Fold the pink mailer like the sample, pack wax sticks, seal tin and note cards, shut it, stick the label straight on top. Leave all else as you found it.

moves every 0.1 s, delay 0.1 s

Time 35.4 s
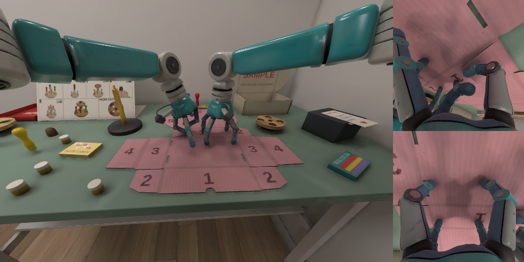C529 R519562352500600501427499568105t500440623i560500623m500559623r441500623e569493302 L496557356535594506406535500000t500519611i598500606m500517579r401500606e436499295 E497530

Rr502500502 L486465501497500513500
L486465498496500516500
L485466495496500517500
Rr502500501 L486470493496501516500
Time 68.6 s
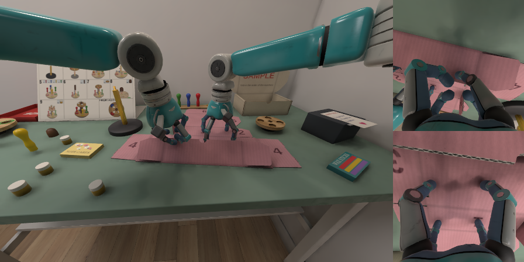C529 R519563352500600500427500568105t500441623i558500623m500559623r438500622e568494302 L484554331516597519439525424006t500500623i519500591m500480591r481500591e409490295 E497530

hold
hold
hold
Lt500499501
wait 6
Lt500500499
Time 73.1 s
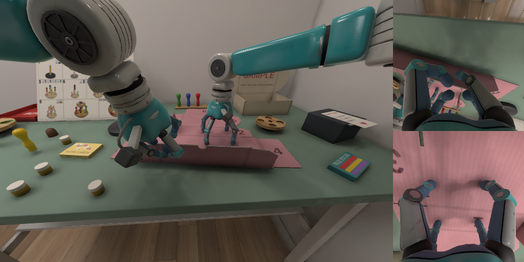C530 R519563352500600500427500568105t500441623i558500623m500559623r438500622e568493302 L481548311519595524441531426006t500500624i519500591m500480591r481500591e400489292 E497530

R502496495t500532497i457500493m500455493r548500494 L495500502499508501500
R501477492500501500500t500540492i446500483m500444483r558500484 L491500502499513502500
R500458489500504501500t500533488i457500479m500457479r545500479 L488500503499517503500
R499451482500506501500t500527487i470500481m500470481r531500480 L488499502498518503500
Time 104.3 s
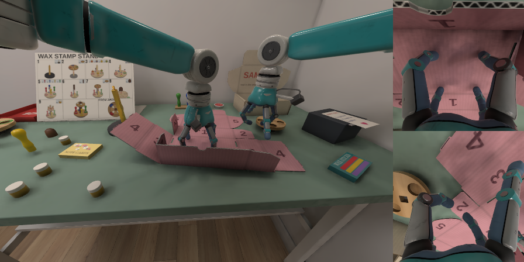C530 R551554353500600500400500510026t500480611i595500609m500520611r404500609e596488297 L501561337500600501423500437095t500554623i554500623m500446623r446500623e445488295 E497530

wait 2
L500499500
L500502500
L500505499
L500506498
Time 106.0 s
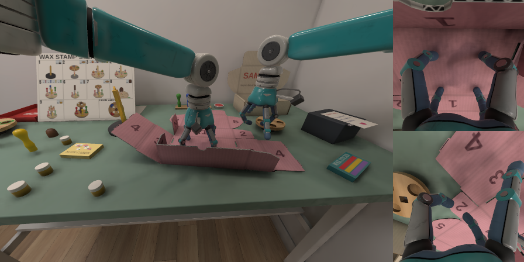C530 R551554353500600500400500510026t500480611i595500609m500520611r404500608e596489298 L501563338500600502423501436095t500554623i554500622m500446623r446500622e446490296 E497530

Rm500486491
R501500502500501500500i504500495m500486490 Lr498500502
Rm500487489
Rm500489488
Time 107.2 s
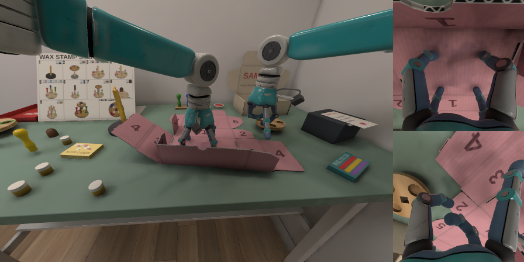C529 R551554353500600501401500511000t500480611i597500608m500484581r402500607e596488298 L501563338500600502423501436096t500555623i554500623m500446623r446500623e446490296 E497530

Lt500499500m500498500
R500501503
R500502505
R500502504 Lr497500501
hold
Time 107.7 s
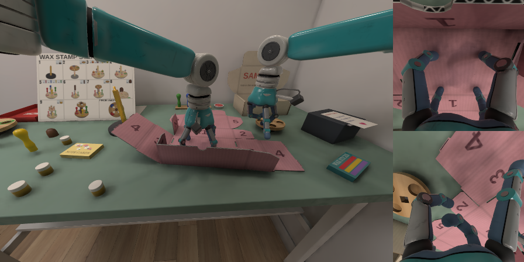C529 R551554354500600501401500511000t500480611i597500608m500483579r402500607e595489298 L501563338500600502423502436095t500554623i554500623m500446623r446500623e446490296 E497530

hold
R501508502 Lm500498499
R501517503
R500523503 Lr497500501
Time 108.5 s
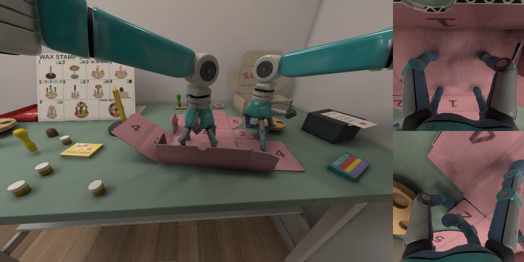C529 R552564354500600500401500512000t500480611i597500608m500483579r402500607e592494298 L501563338500600502423501436096t500554623i554500623m500445623r446500623e446490296 E497530

hold
hold
R501502502 Li502500501
R500504502 Li502500502
R500506501
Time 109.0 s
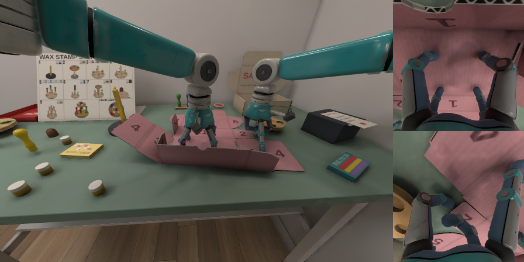C529 R551566354500600500401500511000t500480611i597500608m500483579r402500607e592495298 L501563338500600502423501436096t500554623i554500623m500445623r445500623e446490296 E497530

R500506502
R500500502 Lr497500502
Li503500502
L499518499
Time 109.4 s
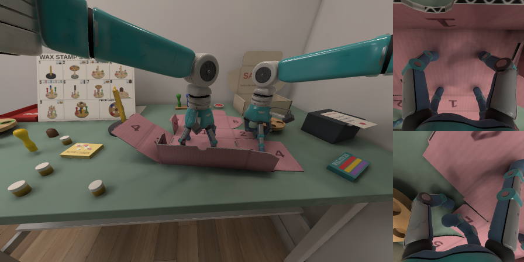C529 R551567354500600500401500511000t500481610i597500608m500483579r402500607e592496298 L501563338500600502423501436096t500554623i554500623m500445623r445500623e446490296 E497530

hold
Li503500501
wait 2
R497501502 Lr496500501
R492501502
R488501503
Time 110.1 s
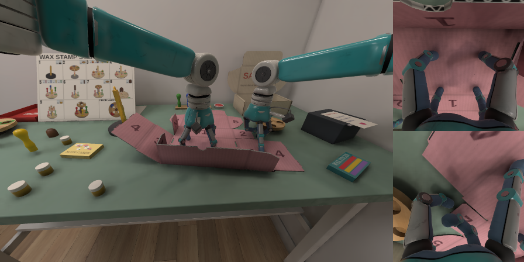C529 R551567354500600500401500511000t500480611i597500608m500483579r402500607e591496298 L501562339500600502423501436096t500554623i554500623m500445623r446500623e446490296 E497530

R487501503
R491501503
Lr495500500
R495502502
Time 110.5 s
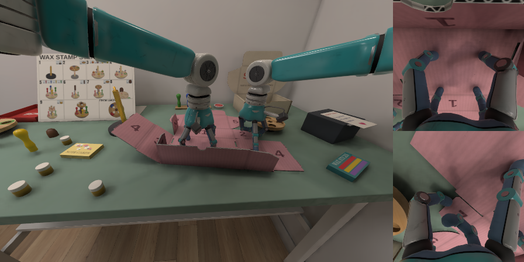C529 R547567355501600500401501512000t500476612i597500608m500483579r402500607e588496299 L501563339500600502423501436096t500554623i554500623m500445623r446500623e446490296 E497530

Li503500500
hold
Lr496500501
hold
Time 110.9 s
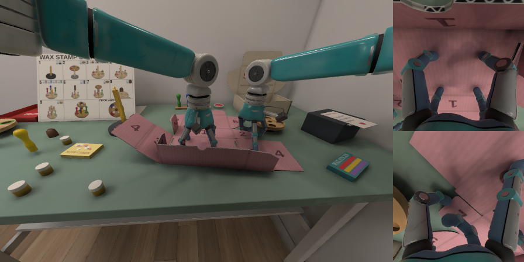C529 R547566355501600500401501512000t500475613i597500608m500483579r402500607e588496299 L501563339500600502423501436096t500554623i554500623m500445623r446500622e446490296 E497530

R497502502500498502500
R497500502500498503500 Lr496500502
R497498502500499504500 Lt500500501m500501501
R497496502500500505500 Li504500502
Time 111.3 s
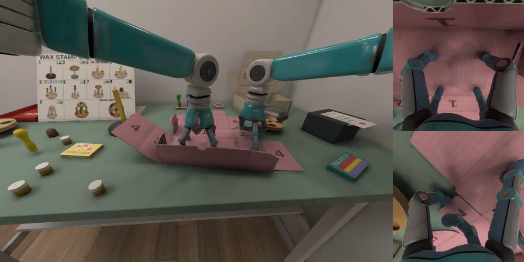C529 R547566355499600500401499510000t500475613i597500608m500483579r402500607e588496299 L501563338500600502423501436096t500554623i554500622m500445623r446500623e446490296 E497530

R497494502500500506500
R496493502500500506500
R495492502500499506500
R495492502500499507500 Lm500501500
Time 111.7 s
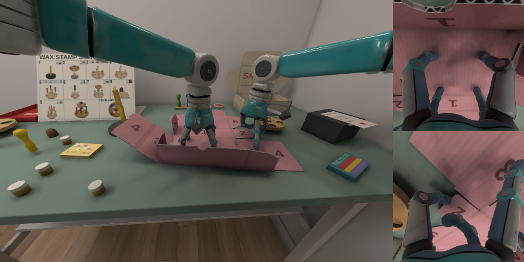C529 R546563355491600501401491511000t500474614i597500608m500483579r402500607e592496298 L501563338500600502423501436095t500554624i554500623m500445623r446500623e446490296 E497530

R495491502
R494491502500500503500
R494491502
R493491502 Lt500500499
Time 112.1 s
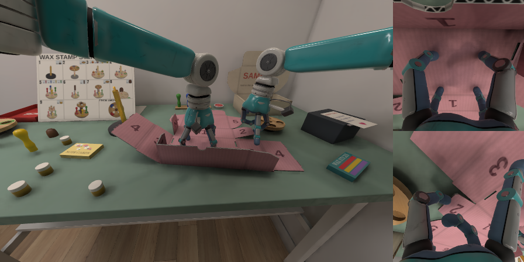C529 R546560355486599501402486511000t500474614i597500607m500483579r402500607e594495297 L501563339500600502423501436095t500554624i554500623m500446623r446500623e446490296 E497530

R493491502 Lr495500501
R492491502
R492491502
R492492502 Li505500501
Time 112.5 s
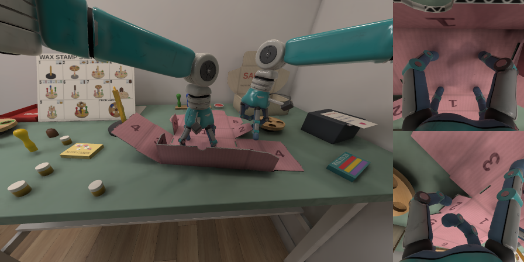C529 R544555355486599502402486511000t500476613i597500607m500483579r402500607e594493298 L501563339500600502423501436095t500554623i554500623m500446623r446500623e446490296 E497530

R494496502
hold
hold
R506500501
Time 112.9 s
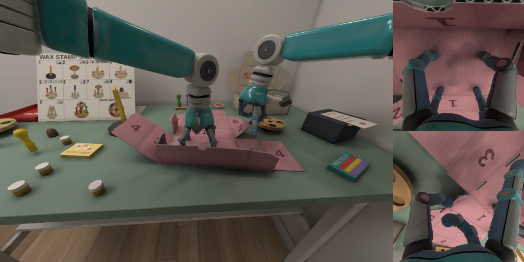C529 R542553355486599501402486510000t500479612i597500607m500483579r402500607e593492298 L501563339500600502423501436095t500554623i554500623m500446623r446500623e446490296 E497530

R512502500500500499500
R516515500500500498500 Li505500500
R514528499499500497500 Lr494500500
R509530499499500496500
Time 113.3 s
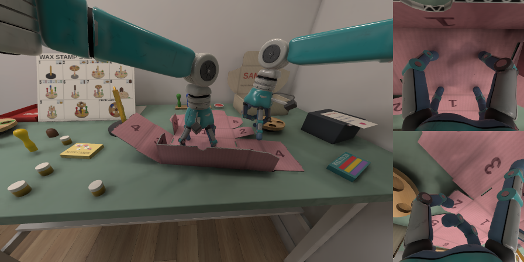C529 R547557355488599501401487510000t500480611i597500607m500483579r402500607e596493297 L501563339500600502423501436095t500554623i554500623m500446623r446500623e446490296 E497530

R500524501
R491515502500500499500
R485505503500500499500 Li504500501m500499500
R485496503 Lr493500501
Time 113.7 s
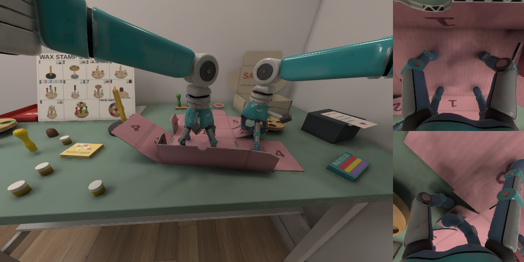C529 R546566354491600501401491510000t500480611i598500607m500483579r402500607e593498297 L501563339500600502423502436095t500554623i555500623m500446623r446500623e446490296 E497530

R489490503500500501500
R489484503500500502500
R486480503500500503500
R480480504500500504500
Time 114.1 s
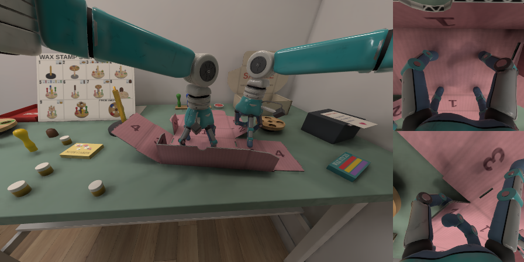C529 R540560355489599501401489510000t500480612i598500607m500483579r402500607e590496298 L501563339500600502423501436095t500554623i554500623m500446623r446500623e446490296 E497530

R477483504500500505500
R473489504500500508500
R471497504500500511500
R472506505501500513500e492509499 Lr492500501
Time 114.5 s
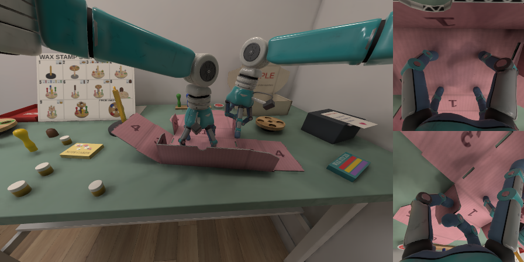C529 R529554356479598502403479510000t500479612i598500607m500483579r402500607e586494300 L501563339500600502423502436095t500554623i555500623m500446623r446500623e446490296 E497530

R474512505501500513500
R479515504501500510500
R484516503500500506500
R492514502
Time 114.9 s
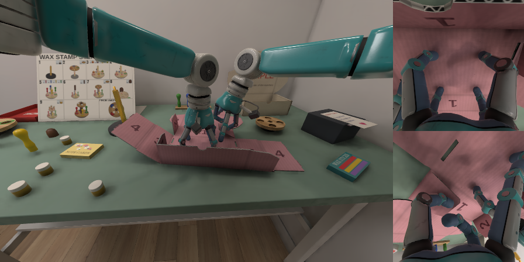C529 R518559357464593504407464509000t500480611i598500607m500483579r402500607e582499299 L501563339500600502423501436095t500554623i554500623m500446623r446500623e446490296 E497530

R497512502500500501500
R499510502 Li504500502
R499508502
R500504502
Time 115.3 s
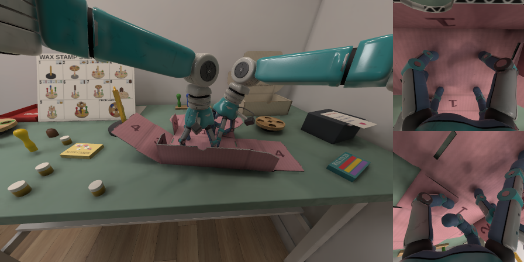C529 R517563358463593504408462509000t500481610i598500607m500483579r402500607e579502299 L501563339500600502423501436095t500554623i554500623m500445623r446500623e446490296 E497530

R502498502 Li505500501
R506486502499500499500 Lm500501500
R510473501499500497500
R513467501499500492500
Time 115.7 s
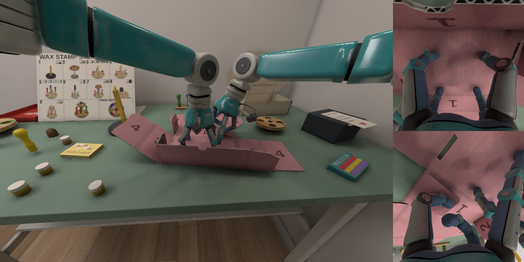C529 R518559357464593504407464510000t500481611i598500607m500483579r402500607e580501299 L501562338500600502423501436095t500554623i554500623m500446623r446500623e446490296 E497530

R515466500499500486500
R514466497498500483500 Li506500500
R514467493498500482500e496470507 Lr492500500
R513471490498500484500e498473505
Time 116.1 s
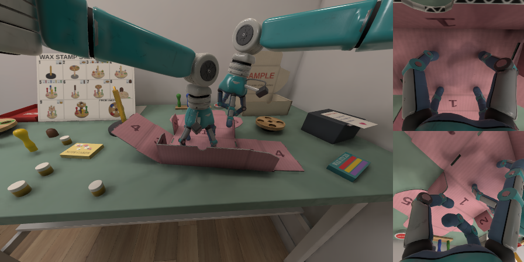C529 R524544355484599502402484510000t500480611i598500607m500483579r402500607e582490302 L501563338500600502423501436095t500554623i554500623m500446623r446500623e446490296 E497530

R511476489498500487500e500478503
R507487494499500492500
R503496500
hold
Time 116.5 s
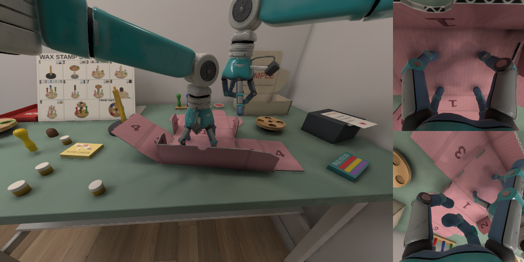C529 R529535351500600500401500511000t500480611i598500607m500483579r402500607e582481303 L501562338500600502423501436095t500554623i554500623m500446623r446500623e446490296 E497530

hold
R501500503499503500500 Lm500499500
R502500505499507500500i502500498
R504500507500512501500 Li506500501
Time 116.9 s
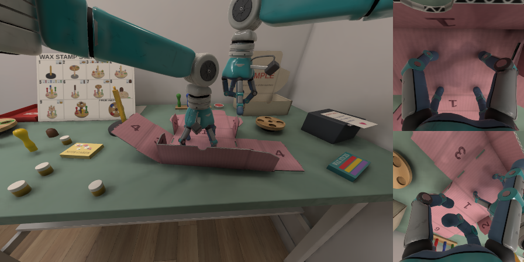C529 R529535351500600500401500514000t500480611i598500607m500483579r402500607e582481303 L501562338500600502423501436095t500554623i554500623m500446623r446500623e446490296 E497530

R505499508500516501500
R506499508499517500500i500500499
R506500508499517500500
R506500508500518500500
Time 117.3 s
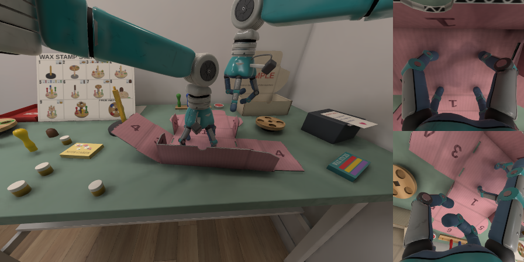C529 R531534354499600500407500536000t500480611i598500606m500483579r402500607e582481303 L501562338500600502423501436095t500554623i554500623m500446623r446500623e446490296 E497530

R506499508500518500500i503500497 Lr491500500
R506499509500517500500
R506499509499517500500
R505499508499517500500i501500498 Lm500501500
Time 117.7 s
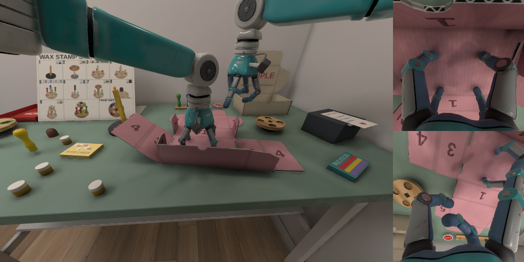C529 R534534356499600500420499560000t500480611i599500606m500483579r402500607e582481303 L501562338500600502423501436095t500554623i554500623m500446623r446500623e446490296 E497530

R505499508500516500500
R504500507500513500500i501500499
R503500506500510500500i503500497
R502501504500505500500
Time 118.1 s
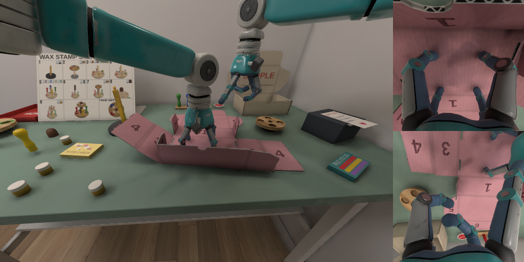C529 R535533359499600500434500575000t500480611i597500608m500483579r402500607e581481303 L501562338500600502423501436095t500554623i554500623m500446623r446500623e446490296 E497530

Ri501500499 Li507500501
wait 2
Rt500498502i499500501m500501505r500500499 Lm500499500
Rt500487510i493500506m500514527r506500505 Lm500499500
R500500502t500471514i484500512m500543545r515500511
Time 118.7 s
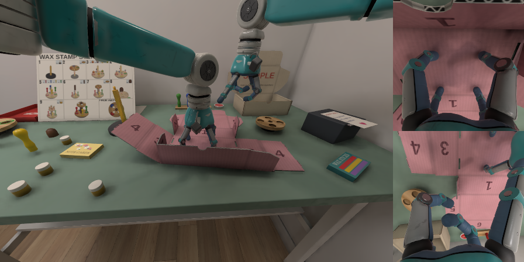C529 R536533359499600500437499578000t500480611i599500606m500483580r402500607e581481303 L501562338500600502423501436095t500554623i554500623m500446623r446500623e446490296 E497530

Rt500458510i478500514m500577540r520500513
Rt500460502i482500510m500577520r517500509
Ri490500505m500555501r510500504 Li507500500
Ri497500500m500527494r503500500
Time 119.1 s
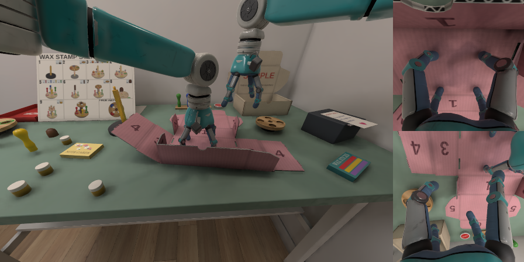C529 R536533359499600500437499578074t500445626i579500621m500532627r421500621e581481303 L501562338500600502423501436095t500554623i554500623m500445623r446500623e446490296 E497530

Ri501500498r499500498
Ri503500497r497500497
Rt500509500i495500497m500493499r504500497 Lm500501500
Rt500513500i491500497m500488500r509500497
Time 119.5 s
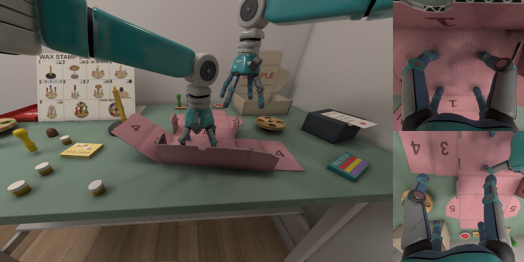C529 R536533359499600500437499578126t500427623i569500626m500571623r431500626e581481303 L501563338500600502423501436095t500554623i554500623m500445623r446500623e446490296 E497530

Rt500512500m500488500
Rt500509500i491500499m500488500r508500499
Rt500506500i489500500m500488500r511500500 Lr490500501
Rt500505500i488500500m500488500r512500500 Li507500501
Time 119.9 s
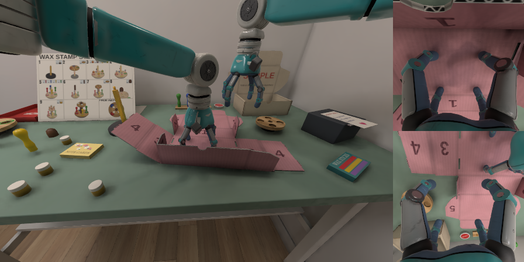C529 R536533359499600500437499578103t500442623i560500623m500558623r440500623e581481303 L501563338500600502423501436095t500554623i554500623m500446623r446500623e446490296 E497530

Rt500505500i488500500m500488500r511500500
Rt500506500i488500500m500488500r511500500
Rt500507500i488500500m500488500r512500500 Li508500500r490500500
Rt500508500i488500500m500488500r512500500
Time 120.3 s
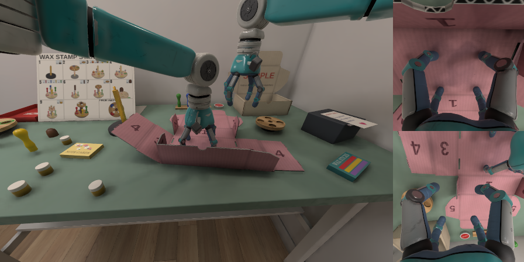C529 R536533359499600500437499578082t500448624i545500623m500544623r454500623e581481303 L501562338500600502423501436095t500554623i554500623m500446623r446500624e446490296 E497530

Rt500509500i488500500m500488500r512500500
Rt500509500i495500500m500495500r507500500
Rt500512500i495500500m500495500r506500500
Rt500512500i496500500r505500500 Lr490500499
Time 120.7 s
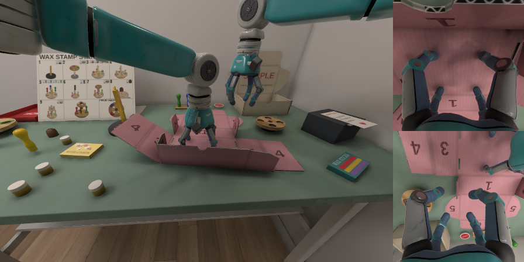C529 R536533359499600500437499578059t500459624i533500623m500531623r467500624e581481303 L501562338500600502423501436095t500554623i554500623m500446623r446500624e446489296 E497530

Rt500504499i491500498m500491498r508500498
Rt500514495i476500491m500478491r523500491
Rt500505499i495500499m500495499r505500499
Rt500511497i490500496m500491496r510500496
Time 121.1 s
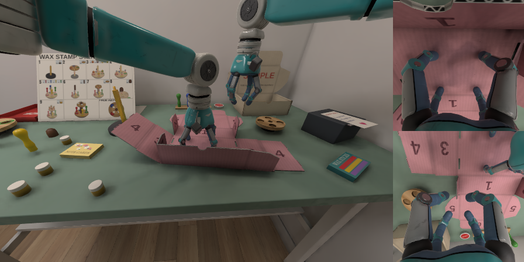C529 R536533359499600500437499578038t500470622i523500621m500522621r477500621e581481303 L501562338500600502423501436095t500554623i554500623m500446623r446500623e446490296 E497530

Rt500496502i512500504m500512504r488500504 Lm500499500r489500500
hold
hold
R502510503
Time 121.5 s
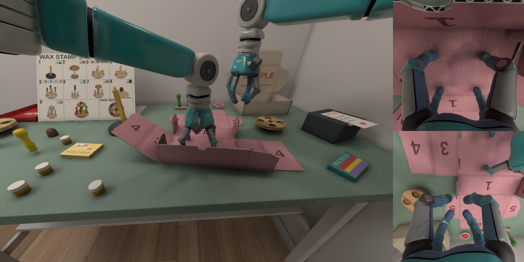C529 R536533359499600500437499578036t500474622i524500622m500523622r476500622e581481303 L501563338500600502423501436095t500554623i554500623m500446623r446500623e446490296 E497530

R504519504499501500500
R505528504
R504532503e498512499
R502531503
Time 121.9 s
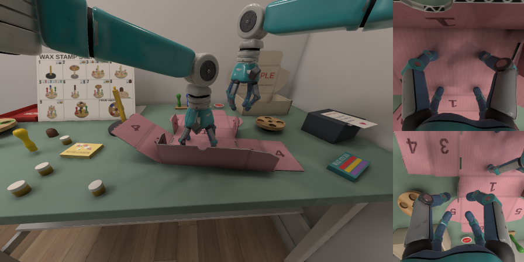C529 R537540360499600500438500578043t500471623i528500623m500528623r472500623e581484303 L501563338500600502423501436095t500554623i554500623m500446623r446500623e446490296 E497530

R501526502
R500520502
R500514502
R500507502
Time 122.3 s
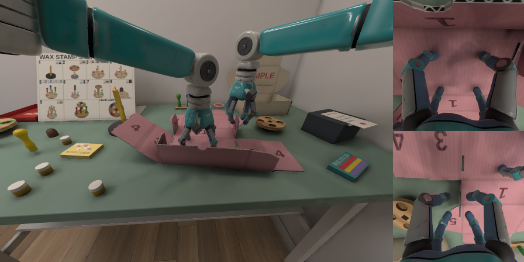C529 R537552360499600500438500578043t500471623i528500623m500528623r472500623e579489302 L501563338500600502423501436095t500554623i554500623m500446623r446500623e446490296 E497530

hold
hold
Rt500504500i496500500m500496500r505500500
hold
Rt500504500i495500500m500496500r505500500
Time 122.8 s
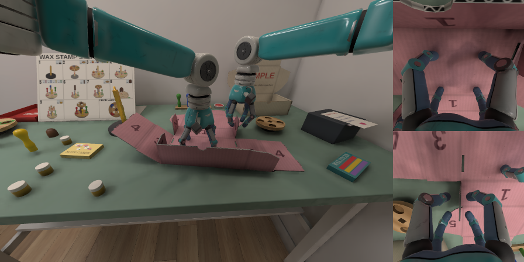C529 R537553360499600500438500578042t500472623i528500623m500527623r472500623e579490302 L501563338500600502423501436095t500554623i554500623m500446623r446500623e446490296 E497530

Rt500504500i495500500m500496500r505500500
Rt500504500i495500500m500496500r505500500 Lr488500500
Rt500504500i495500500m500496500r505500500
Rt500504500i495500500m500496500r505500500
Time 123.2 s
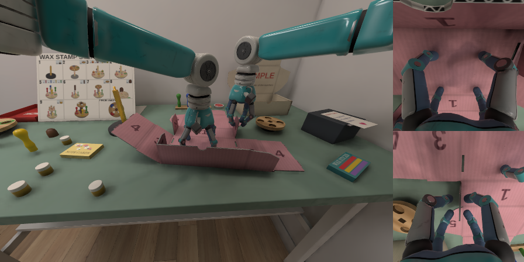C529 R537553360499600500438500578031t500478623i522500623m500522623r478500623e579490302 L501563338500600502423501436095t500554623i554500623m500446623r446500623e446490296 E497530

Rt500504500i495500500m500496500r505500500 Li509500500
Rt500504500i495500500m500496500r505500500
Rt500504500i495500500m500495500r505500500
Rt500504500i495500500m500495500r505500500 Li509500501
